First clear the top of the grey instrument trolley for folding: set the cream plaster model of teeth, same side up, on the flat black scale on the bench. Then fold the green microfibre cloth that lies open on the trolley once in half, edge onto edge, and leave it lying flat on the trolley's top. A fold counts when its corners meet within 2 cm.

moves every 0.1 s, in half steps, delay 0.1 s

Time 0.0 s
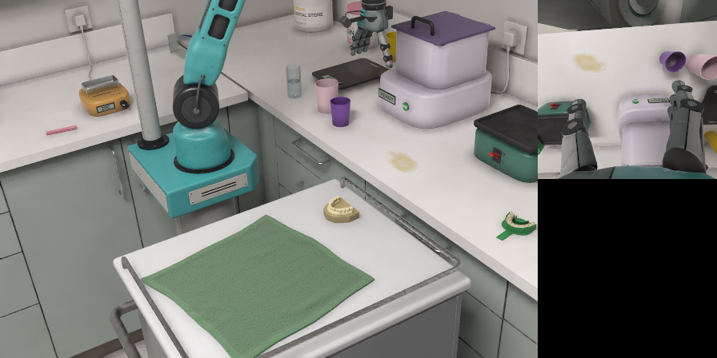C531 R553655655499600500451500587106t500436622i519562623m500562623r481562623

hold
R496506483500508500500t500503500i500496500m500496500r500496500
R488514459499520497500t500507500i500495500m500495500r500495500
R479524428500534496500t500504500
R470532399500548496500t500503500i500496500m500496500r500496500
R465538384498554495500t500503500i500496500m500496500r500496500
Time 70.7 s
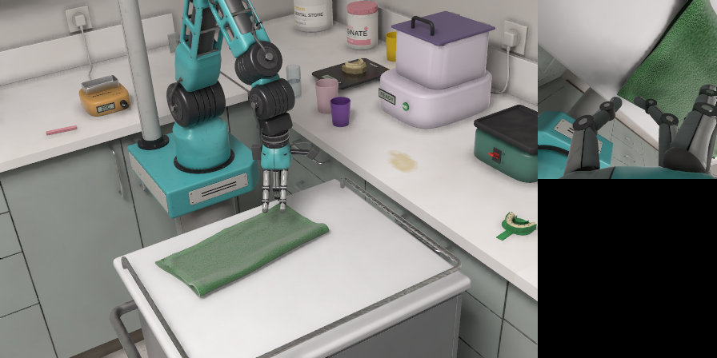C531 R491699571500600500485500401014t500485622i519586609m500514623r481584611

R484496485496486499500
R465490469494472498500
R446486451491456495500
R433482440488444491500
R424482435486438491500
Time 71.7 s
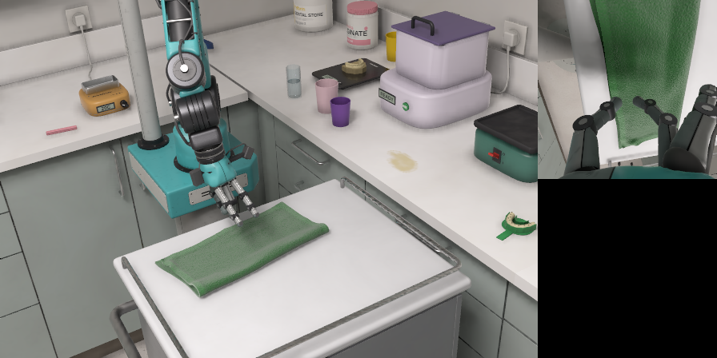C531 R462694546517598491562482423014t500485622i519586609m500513623r481584611

R420510446488440491500
R420514446488440493500
R421518448488442493500
R425520454488444493500
R439516464491454495500
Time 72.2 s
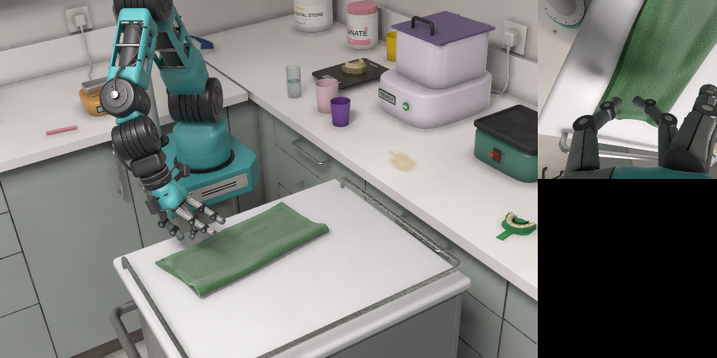C531 R439698530531595494591468474014t500485622i519586609m500513623r481584611

R457512473493468495500
R478506485497484497500
hold
hold
hold
hold
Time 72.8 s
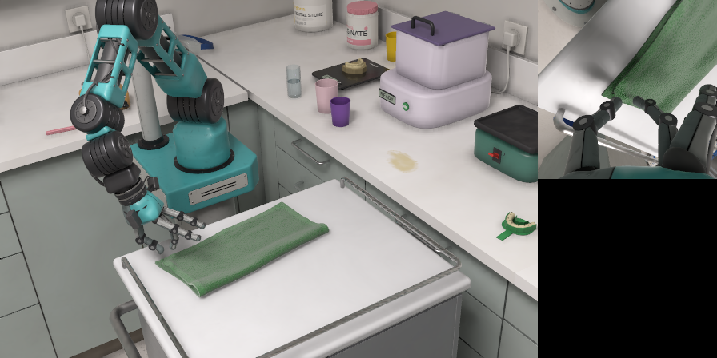C531 R433700527534594496593465488014t500485622i519586609m500513623r481584611

R504506500501502513500
R509510499503504525500
R513512499505506532500
R511514498503506536500
R509514499504504529500
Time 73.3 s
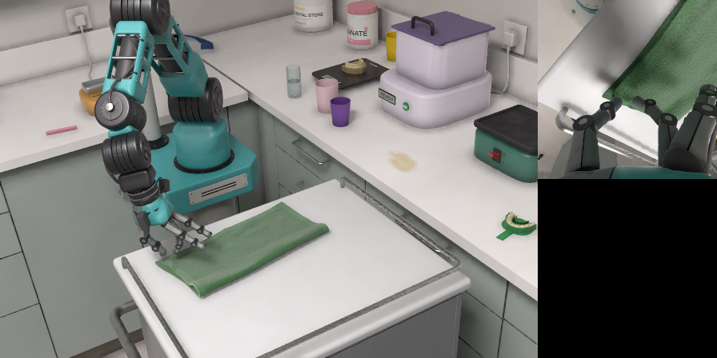C531 R435702526513599498598487484014t500485622i519586609m500513623r481584611

R502512501502502518500
R496514500502502507500
R493516502
R494518500
R496516500
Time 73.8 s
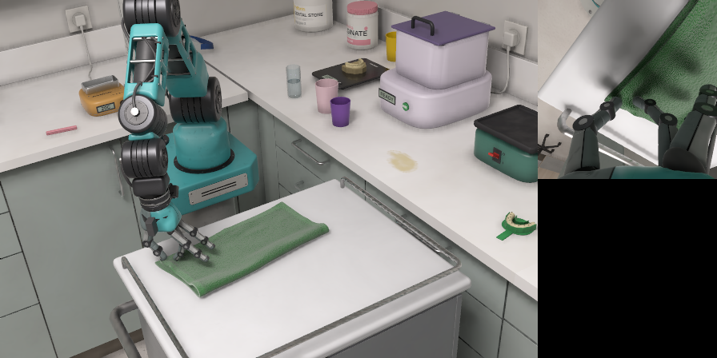C531 R434706526505600499598495483013t500486622i519586609m500513623r481584611

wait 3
Rt500498501
Rm500499500
hold
hold
Rt500497502
hold
hold
R500486500
R503466499
R505456498
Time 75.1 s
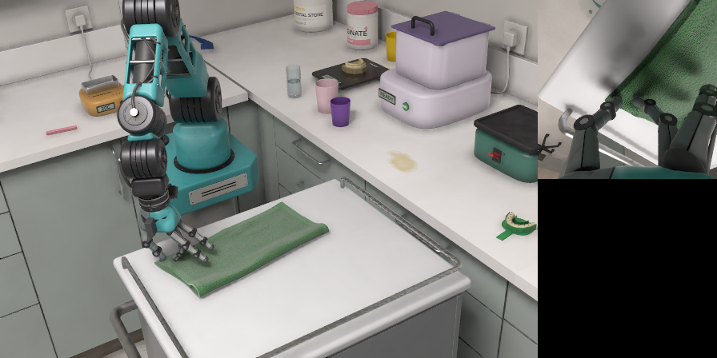C531 R434703526505600499598495483014t500485623i519586609m500513623r481584610

R510458497t500500499
R507474498t500501499
R503490499
Rr500503497
hold
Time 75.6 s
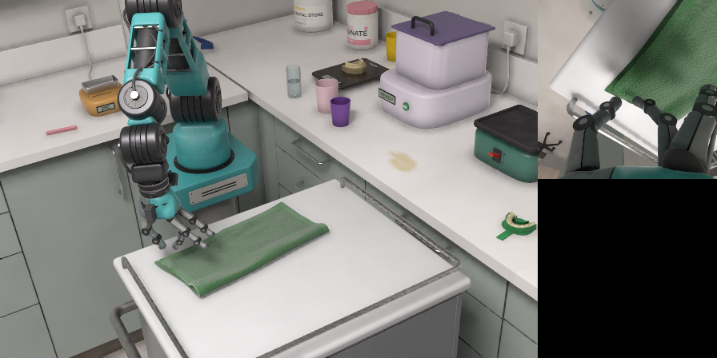C531 R435698526505600499598495483013t500485622i519586609m500513623r481584610

R502496501t500499500m500502500
R505476504t500495500m500505500
R508452507t500492500m500509500
R513428511t500490500m500511500
R515410516t500488500m500512500
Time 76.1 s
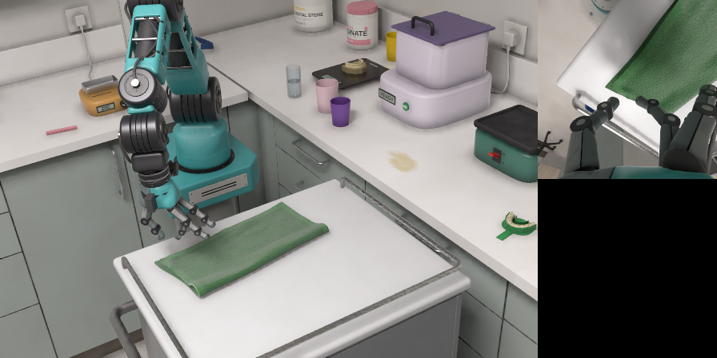C531 R437688527505600499598495483027t500479622i519586609m500521623r481584610

R514404518t500488500m500511500
R515408516
R512424513
R509444510
R505470504
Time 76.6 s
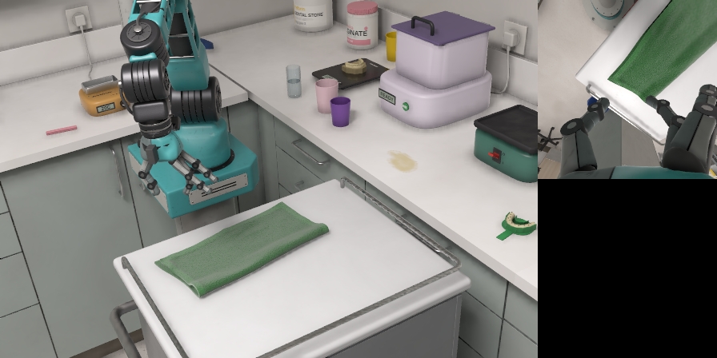C531 R440666532505600499598495483049t500468622i519586609m500531623r481584610

hold
hold
hold
hold
hold
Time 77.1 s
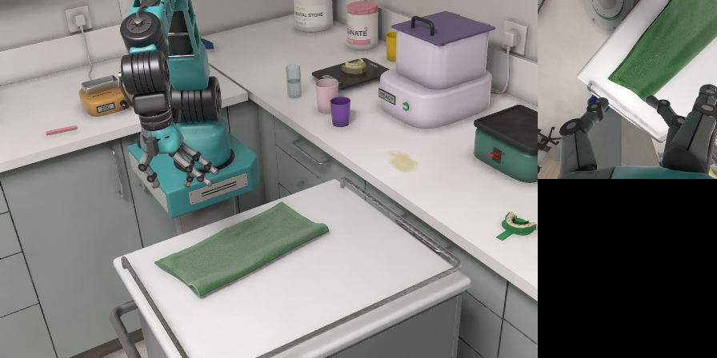C531 R441665532505600499598495483049t500467622i519586609m500531623r481584610

hold
hold
hold
hold
hold
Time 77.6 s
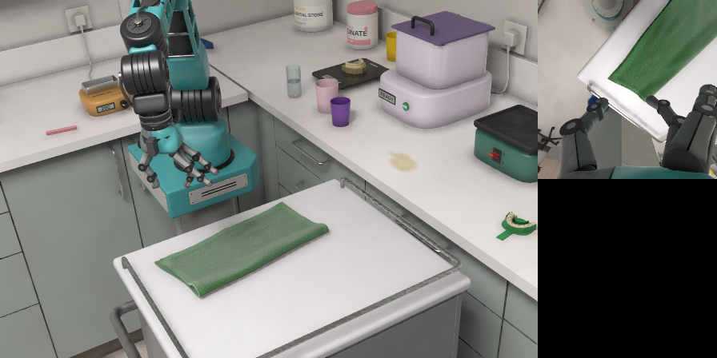C531 R441665532505600499598495483049t500467622i519586609m500531623r481584610

done
